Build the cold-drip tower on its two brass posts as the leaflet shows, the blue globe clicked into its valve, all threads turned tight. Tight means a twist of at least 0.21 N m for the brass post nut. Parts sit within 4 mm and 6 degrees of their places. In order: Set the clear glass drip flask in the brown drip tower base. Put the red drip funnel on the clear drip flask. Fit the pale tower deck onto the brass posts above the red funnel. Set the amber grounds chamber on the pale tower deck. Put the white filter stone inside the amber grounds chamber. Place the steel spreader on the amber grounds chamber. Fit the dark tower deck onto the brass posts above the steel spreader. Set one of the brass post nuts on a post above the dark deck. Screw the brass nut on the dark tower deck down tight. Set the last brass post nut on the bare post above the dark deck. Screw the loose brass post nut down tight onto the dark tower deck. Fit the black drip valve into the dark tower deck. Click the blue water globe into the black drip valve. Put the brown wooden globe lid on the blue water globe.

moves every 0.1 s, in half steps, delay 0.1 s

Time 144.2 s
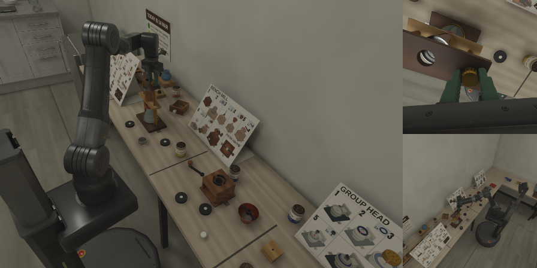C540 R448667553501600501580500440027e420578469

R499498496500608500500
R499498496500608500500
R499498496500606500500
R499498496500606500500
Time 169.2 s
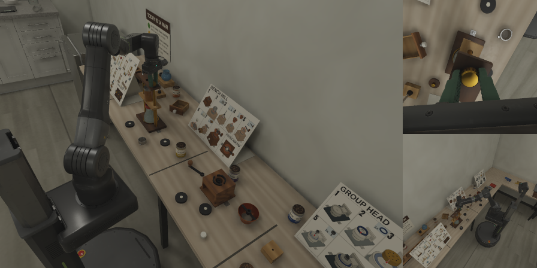C540 R448668552500600499445500417028e420579470

R500498497500558500500
R500498497500558500500
R500498497500558500500
R500498497500546500500
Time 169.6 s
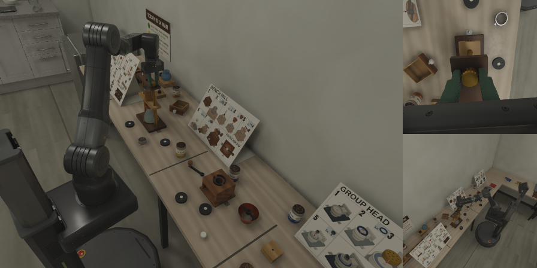C540 R448668552500600499415500447027e420579470

R500498497500524500500
hold
hold
R499498496501502499517
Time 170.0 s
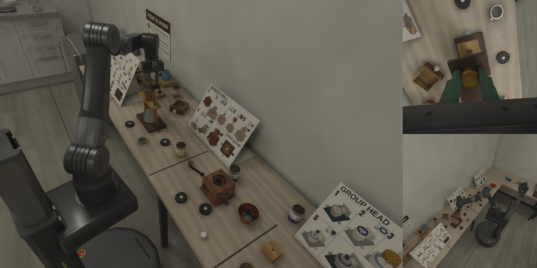C540 R448668553500600499408499460027e420579470

hold
hold
hold
hold
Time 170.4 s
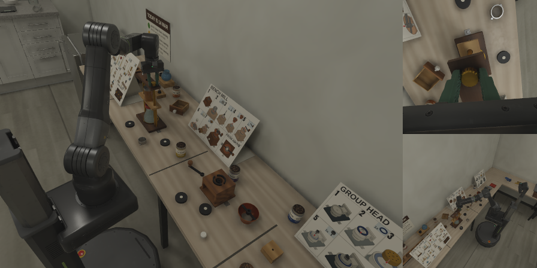C540 R448668552500600499408500460040e420579470

R500498497500500500500
R501496499
R501482499
R497468497500498500500
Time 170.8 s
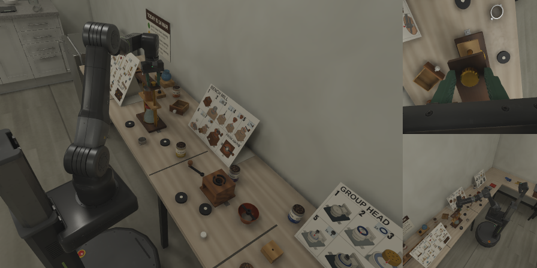C540 R448668553500600499408500460044e420579470

R480464499500488500500
R460468506500476500500
R447478510500468500500
R440486511500466500500
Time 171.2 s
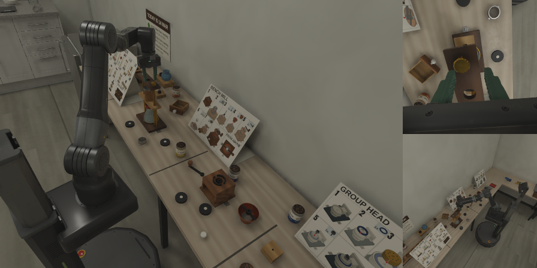C540 R442661554500600499413500450044e418578468

R440490511500464500500
R441490510501464501500
R451492509501470501500
R464492505500478500500
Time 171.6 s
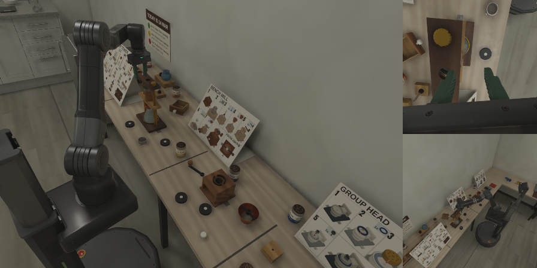C540 R431659556500600499427500431044e412578469

R480496502
hold
hold
hold
B500501500
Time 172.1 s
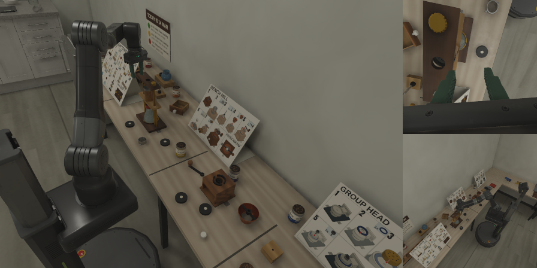C540 R426659558501600499434500425044e410578469

B501505500
B503510500
B504515500
B506521500
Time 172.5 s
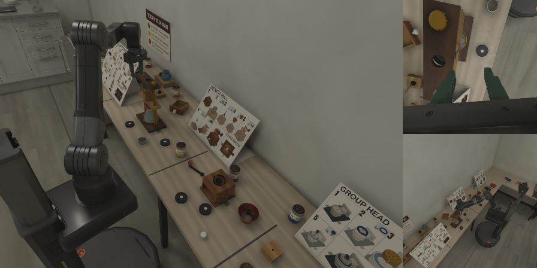C540 R426659558500600499434500425044e409578471

B507526500
B508531500
B509535500
B511540500
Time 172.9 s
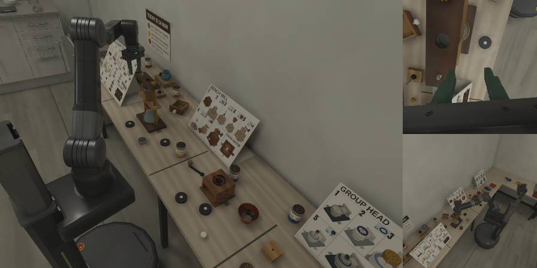C540 R420659569500600499434500425044e404578481

B512544500
B513548500
B514552500
B515556500
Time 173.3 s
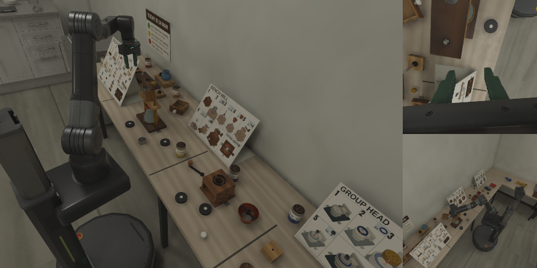C540 R412659586500600499434500425044e396578498

B516559500
B517562500
B518564500
B518567500
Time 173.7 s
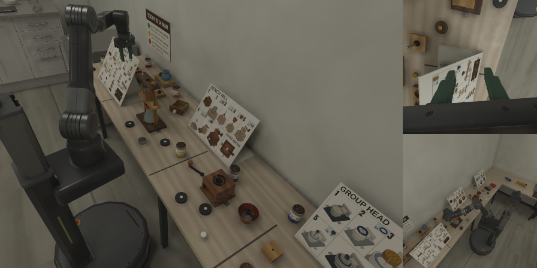C540 R400659609500600499434500425044e384578521

B518569500
B519571500
B520572500
B520572500
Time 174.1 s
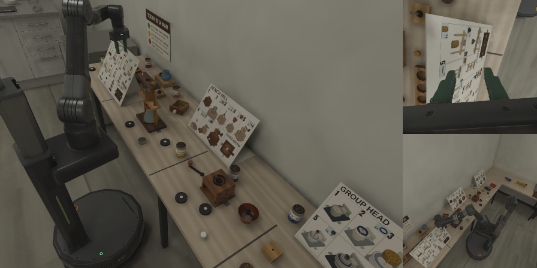C540 R386659636501600499434500425044e370578548

B519573500
B519573500
B520573500
R500498497 B520572500
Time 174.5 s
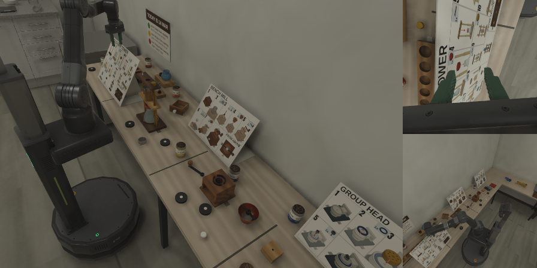C540 R371659665500600499434500425044e355578576

B519571500
B519570500
B518568500
B518566500
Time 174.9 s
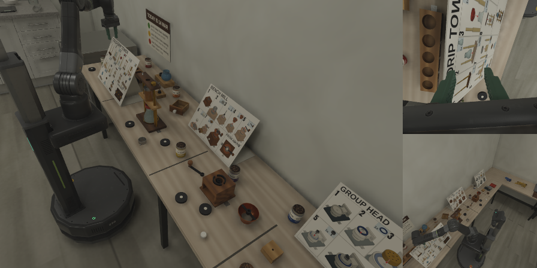C540 R356659693501600499434500425044e340578604

B517563500
B517560500
B515557500
B514554500
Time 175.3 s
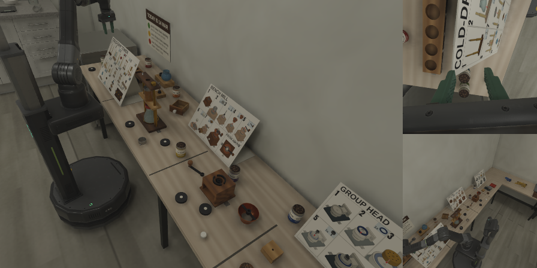C540 R343659718501600499434500425044e327578630

B513550500
B513546500
B512541500
B510537500
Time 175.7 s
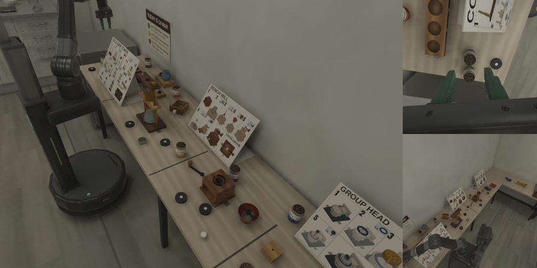C540 R333659738501600499434500425044e317578650

B508532500
B507528500
B506523500
B505518500
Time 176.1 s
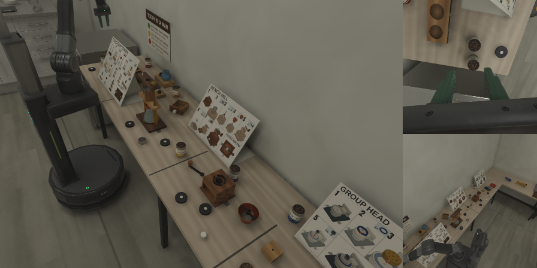C540 R326659751501600499434500425044e310578663

B504512500
B502507500
hold
hold
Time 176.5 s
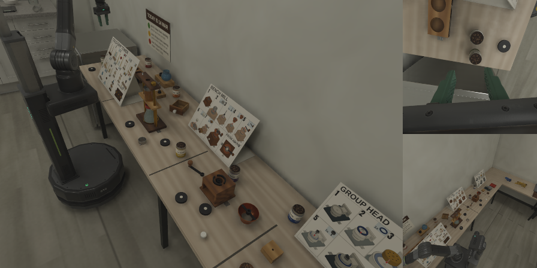C540 R324659757501600499434500425044e308578668

hold
hold
R514504495503500500512
R532508490507498499500
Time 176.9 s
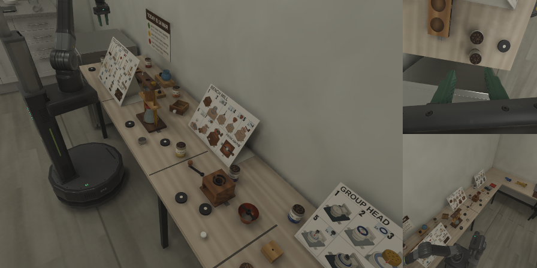C540 R323659757500600499434500425044e307578668

R555514483511496498500
R572518478516496497500
R586524473519496494500
R596528470520494493500
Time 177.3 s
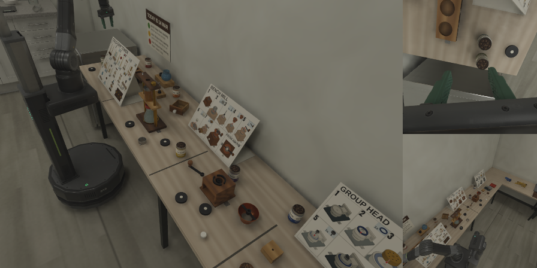C540 R334662754502600507436506423056e312575664

R599530467520494490500
R597532464519494488500
R591534458516494488500
R588540451512494489500
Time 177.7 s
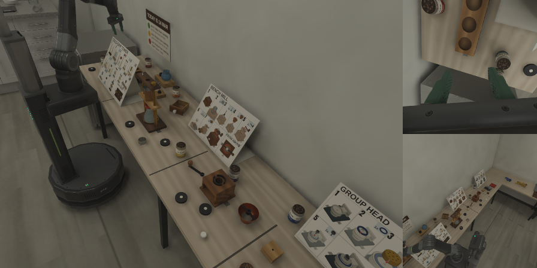C540 R352668749507598520440520423056e318572658

R584542444506494489500
R580544439502496490500
R576546435498496491500
R573548432496496493500
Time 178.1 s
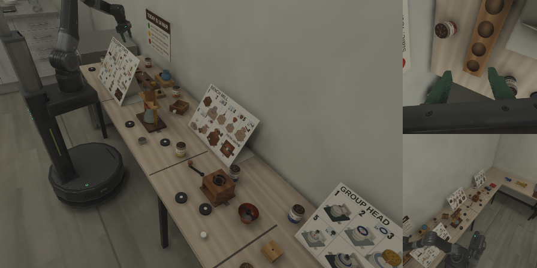C540 R373678737514595527445530422056e325571655

R569548430495496494500
R568548429493494495500
R566550427487494498500
R565552426483496502500
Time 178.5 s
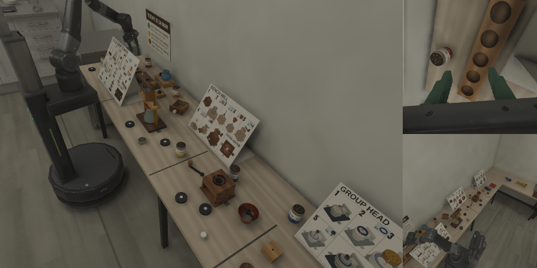C540 R388689722517596524450529419056e333573654

R562552425481496506500
R559554425482494510500
R558556427482494513500
R558558429482494513500
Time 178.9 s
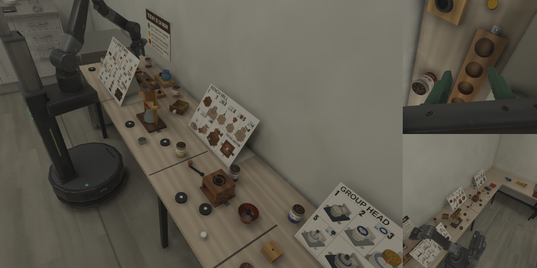C540 R402701707511599512452516414056e345578657

R556564434485496511500
R550570439490496509500
R542568448493496507500
R535562458496498504500
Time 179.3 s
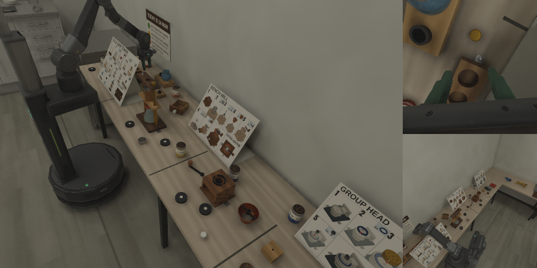C540 R414715693502600502455503411056e359587659

R524546470
R514530479
R508512490
R502504496
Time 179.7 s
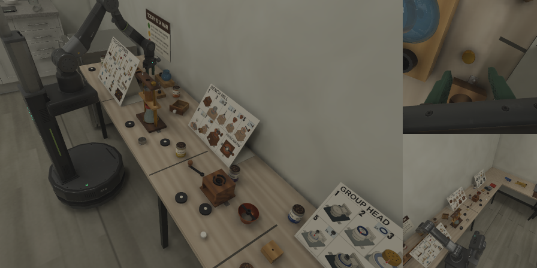C540 R420725686500600500455500410056e368594660

R497498500500500500500
R497498500
R500500500
R500510500
R501522499
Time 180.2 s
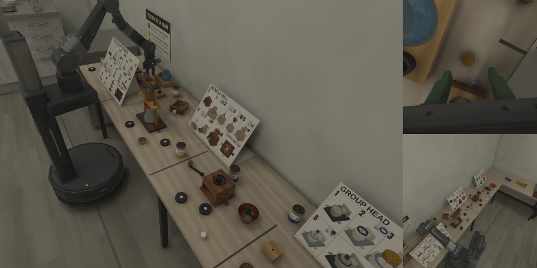C540 R420726686500600500455500410056e368595660

R503538500
R504550499
R504550499
R501546499
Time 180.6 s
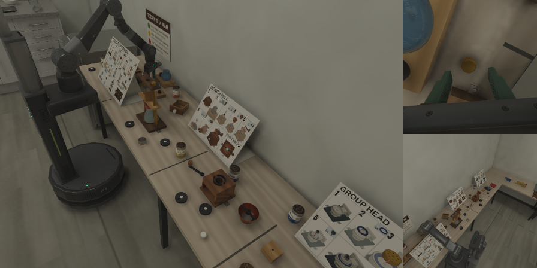C540 R421734686500600500455500410056e372600663

R500536500
R499526499
R499512499
hold
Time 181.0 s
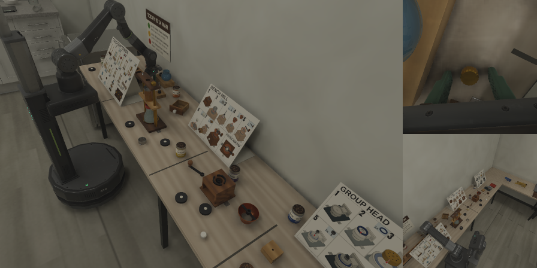C540 R422742686500600500455500410056e375606665

hold
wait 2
R497498503
hold
hold
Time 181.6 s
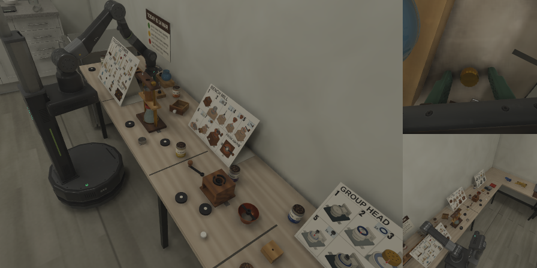C540 R422742686500600500455500410056e375606666

hold
R499500499500500500460
R499500499500500500460
R499498499500500500460
R499498499500500500460
